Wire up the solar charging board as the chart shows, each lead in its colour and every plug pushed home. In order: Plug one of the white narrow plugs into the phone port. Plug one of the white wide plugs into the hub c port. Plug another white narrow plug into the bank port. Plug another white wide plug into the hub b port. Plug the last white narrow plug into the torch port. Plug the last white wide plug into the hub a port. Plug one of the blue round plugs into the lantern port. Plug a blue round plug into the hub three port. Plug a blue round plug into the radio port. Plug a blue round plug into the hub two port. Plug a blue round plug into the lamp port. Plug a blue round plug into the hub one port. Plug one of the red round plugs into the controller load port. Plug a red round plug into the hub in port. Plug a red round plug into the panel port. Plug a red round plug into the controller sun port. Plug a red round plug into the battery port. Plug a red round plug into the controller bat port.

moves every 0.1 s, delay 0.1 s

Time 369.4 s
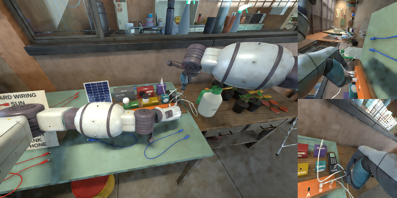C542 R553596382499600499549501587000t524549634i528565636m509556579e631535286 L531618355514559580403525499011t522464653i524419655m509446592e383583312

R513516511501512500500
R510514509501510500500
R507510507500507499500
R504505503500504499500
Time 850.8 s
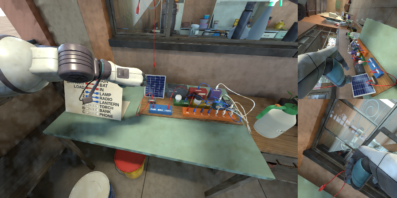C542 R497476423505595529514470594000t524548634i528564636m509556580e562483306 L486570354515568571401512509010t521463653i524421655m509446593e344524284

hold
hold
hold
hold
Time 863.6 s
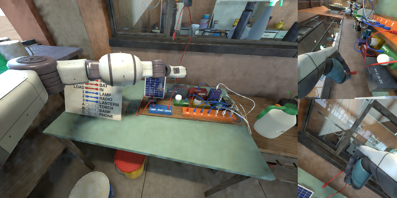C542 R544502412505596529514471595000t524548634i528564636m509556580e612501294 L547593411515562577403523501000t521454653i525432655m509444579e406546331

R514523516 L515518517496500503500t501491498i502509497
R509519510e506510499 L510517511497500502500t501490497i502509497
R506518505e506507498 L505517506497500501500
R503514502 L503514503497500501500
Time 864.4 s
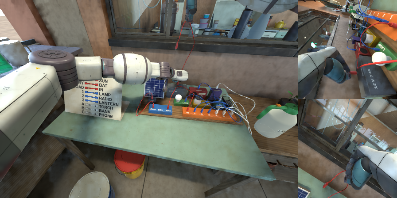C542 R550515419505596529514471595000t524548634i528564636m509556580e615509294 L553604418512568572402518500000t521453653i525432655m509444579e419543335

hold
hold
hold
hold
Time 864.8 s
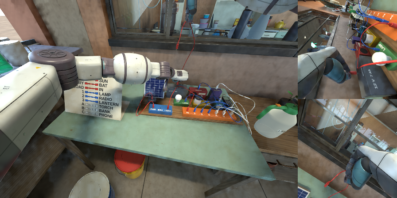C542 R550515419505596529514471595000t524548634i528564636m509556580e615509295 L553604418512568572402518500000t521453653i525432655m509444579e420542335

hold
hold
hold
hold
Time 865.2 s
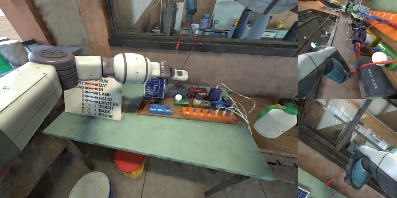C542 R550515419505596529514471595000t524548634i528564636m509556580e615509294 L553604418512568572402518500000t521453653i525432655m509444579e420542335

hold
L500497500
L500494500
L500494499
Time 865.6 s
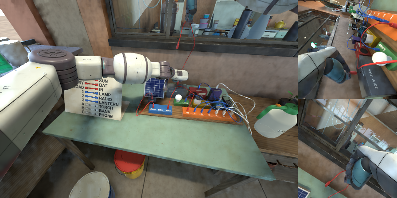C542 R550515419505596529514471595000t524548634i528564636m509556580e615509294 L553604418512568572402518500000t521453653i525432655m509444579e420542335

hold
hold
L500500501
hold
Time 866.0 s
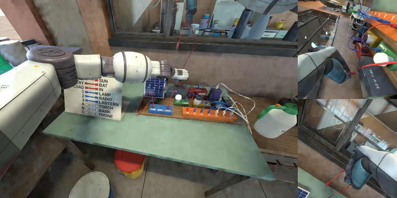C542 R550515419505596529514471595000t524548634i528564636m509556580e615509295 L553603417512568572402518500000t521453653i525432655m509444579e419541335

L500500500
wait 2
L500502499501500499500
L500504499502500499500
L500507498502500499500
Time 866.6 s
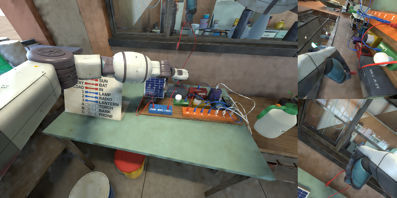C542 R550515419505596529514471595000t524548634i528564636m509556580e615509295 L553603418512568572402518500000t521453653i525432655m509444579e419542335

L500506498502500499500
L500505498502500499500
L500504499502500499500
L500502500
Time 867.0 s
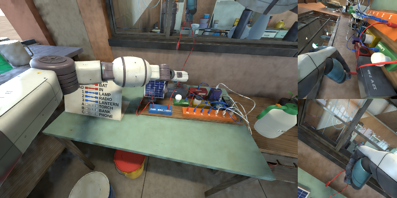C542 R550515419505596529514471595000t524548634i528564636m509556580e615509294 L553605417513566574402519500000t521453653i525432655m509444579e418548334

L500504500
L501503502
L502503503
L502502503
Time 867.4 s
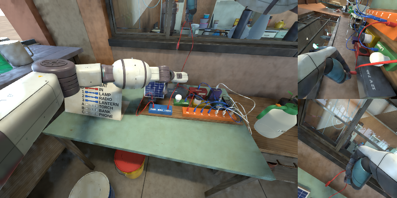C542 R550515419505596529514471595000t524548634i528564636m509556580e615509294 L554606417514565575402520500000t521453653i525432655m509444579e418550334

L501503502
L500503501
L499504500500500499500
L498504498500500498500
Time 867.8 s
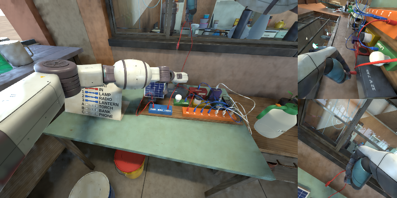C542 R550515419505596529514471595000t524548634i528564636m509556580e615509295 L554607418514565575402520500000t521453653i525432655m509444579e419551334

L497505498500500497500
hold
hold
hold
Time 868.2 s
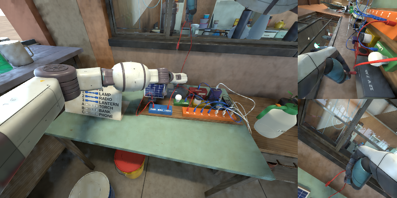C542 R550515419505596529514471595000t524548634i528564636m509556580e615510295 L553608417516564575403523500000t520453653i525432655m509444579e417555334

hold
L500505498503500500500t502488496i501513495
L500508497505500499500i502514495
L499509497504500499500
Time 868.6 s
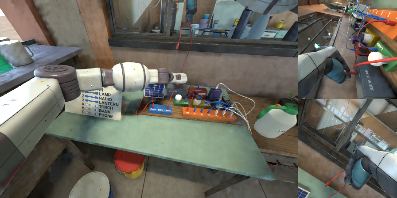C542 R550515419505596529514471595000t524548634i528564636m509556580e615509295 L553608417516563576403523501000t520452653i525432655m509444579e416556333

R500500501 L499509500t503488496
L499510501500500499500
L499511501
L498512502499500499500
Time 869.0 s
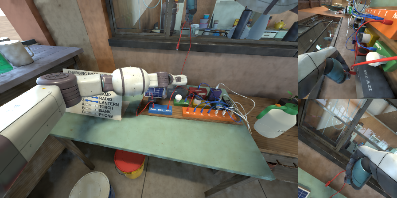C542 R550515419505596529514471595000t524548634i528564636m509556580e615510295 L554609416517560578403525502000t519451652i525431655m509444579e415563332

L498512502499500499500
L497512502499499498500
hold
L499510503499500501500
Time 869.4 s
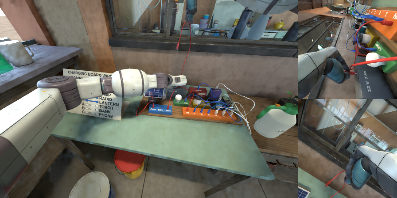C542 R550515419505596529514471595000t524548634i528564636m509556580e615510295 L553609416519559578404528502000t518450652i525431656m509444579e414565332

L500509504500500504500
hold
L500509502499499503500
hold
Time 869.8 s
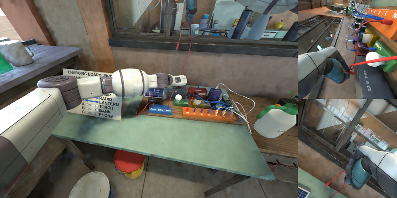C542 R550515419505596529514471595000t524548634i528564636m509556580e615510295 L554609417518559579403526502000t518450652i525430656m509444579e415564332

hold
L497510502499500494500
L495510502499500489500
L495511503499500490500
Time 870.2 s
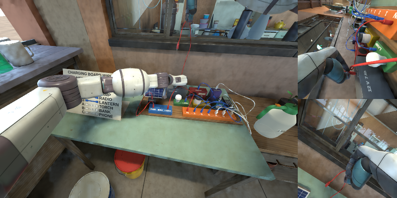C542 R550515419505596529514471595000t524548634i528564636m509556580e615510295 L554609416519559578404528502000t518450652i525431656m509444579e414566331

L498511505499500496500
L502511504499500505500
L505511503500500511500e511468511
L504511501500500511500
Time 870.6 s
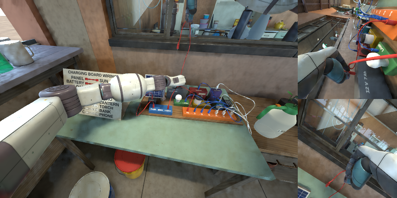C542 R550515419505596529514471595000t524548634i528564636m509556580e616510295 L554610417523558578406535502000t518450652i525430656m509444579e413572330

L501511500499499507500
L498510500498499499500
L496510501498500493500
L496510502499500494500
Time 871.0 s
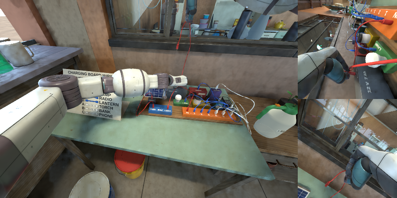C542 R550515419505596529514471595000t524548634i528564636m509556580e615510295 L554610417518559578404527502000t517450651i525430656m509444579e415565332

hold
hold
hold
hold
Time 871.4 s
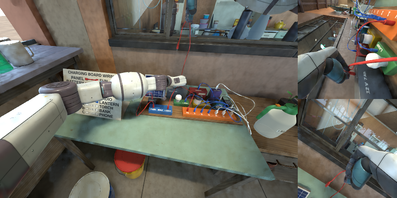C542 R550515419505596529514471595000t524548634i528564636m509556580e615510295 L554610417522558578406533502000t517449651i525430656m509444579e414570330

L498507502
L498505502
L499505502499500500500
L499505502
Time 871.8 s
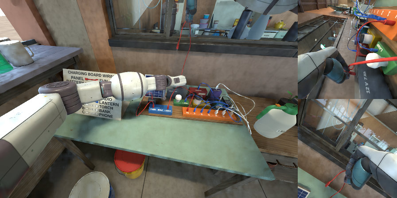C542 R550515419505596529514471595000t524548634i528564636m509556580e615510295 L554610416522558578405533502000t517449651i525430656m509444579e413569330

hold
hold
hold
L498506501499500496500t505489497i502517494
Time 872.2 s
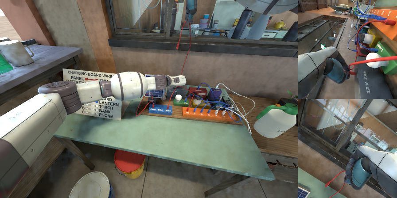C542 R550515419505596529514471595000t524548634i528564636m509556580e615510295 L553610417522559578406533502000t518450652i525430656m509444579e413569330

L496507501499500491500i503518494
L494507500499500487500t505488496
L494508501500500486500i503518493
L496509502500500490500
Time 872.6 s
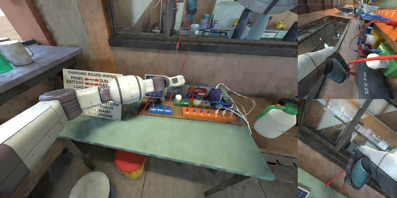C542 R550515419505596529514471595000t524548634i528564636m509556580e615510295 L553610416528557577410543501000t518449652i525430656m509444579e411579326

L499510503
L503509503501500505500
L504509502501499511500
L504509501500499512500
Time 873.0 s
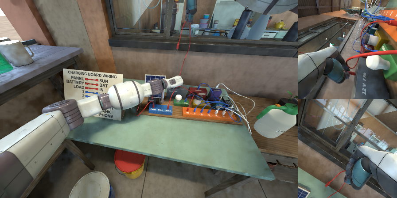C542 R550515419505596529514471595000t524548634i528564636m509556580e616510295 L552611417532554578413549502000t516448651i524429656m509444579e411586324

L502509499
L499509500498500499500
L497509501498500493500
L497509502499500494500
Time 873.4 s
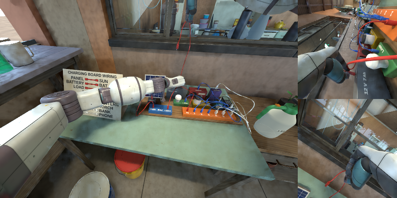C542 R550515419505596529514471595000t524548634i528564636m509556580e615510295 L553611417527556578409542502000t516448651i524429656m509444579e411580327

hold
hold
L500509501499500500500
hold
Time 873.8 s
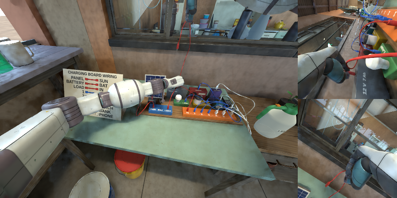C542 R550515419505596529514471595000t524548634i528564636m509556580e615510295 L552611417530555578412547502000t516448651i524429656m509444579e411585324

hold
L498510501499500497500
L497511501499500493500
L497511502499500496500
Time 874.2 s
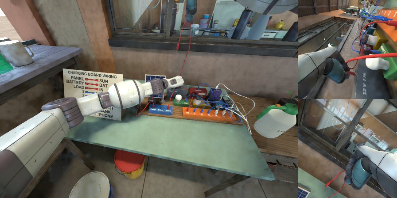C542 R550515419505596529514471595000t524548634i528564636m509556580e615510295 L552611416533554578413550502000t516448651i524429656m509444579e410590322

L500511504500500502500
L503511504500500509500
L504511502500499514500
L502511501499499513500
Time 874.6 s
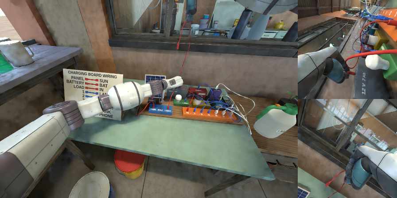C542 R550515419505596529514471595000t524548634i528564636m509556580e616510295 L552611417532554578413549503000t516447651i524429656m509444579e411587323

L501512500498500509500e503473511
L498512501498500500500e499499500
L496512502498500494500
L496513502498500494500
